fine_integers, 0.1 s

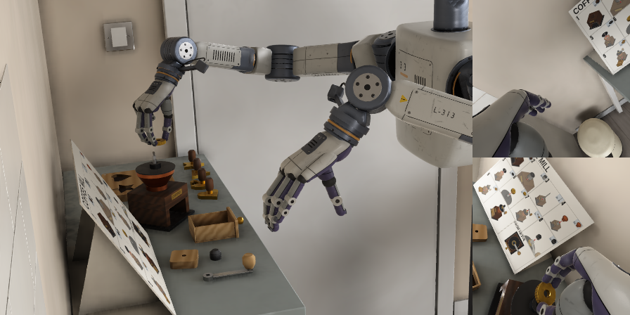R 650 -322 219, 0 1 -100, 84 54 0, 27, tips 15 24 124, 24 65 126, 6 66 125, -10 43 56, -22 42 50. L 501 382 271, 0 0 -100, -100 0 0, 96, tips 15 12 123, 21 -106 124, 4 -106 125, -13 -107 122, -28 -104 102. Camera 842 1465 747, -20 -93 -31, -97 23 -6
64995,-32221,21903,-15015,-27549,-81,2655,1484,2398,12418,2441,6495,12554,635,6611,12525,-1007,4304,5563,-2181,4168,5044,50105,38162,27082,-22219,22209,5,9600,1503,1196,12309,2110,-10564,12424,396,-10617,12530,-1255,-10691,12154,-2815,-10437,10222

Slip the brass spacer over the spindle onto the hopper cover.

66069,-33806,21703,-15174,-27546,-7,1182,1572,3704,12141,2292,5766,12370,622,6064,12348,-1014,4361,5530,-2110,4087,5095,50093,38172,27083,-22219,22215,-7,9600,1501,1196,12309,2112,-10564,12424,396,-10617,12530,-1257,-10691,12154,-2816,-10436,10223
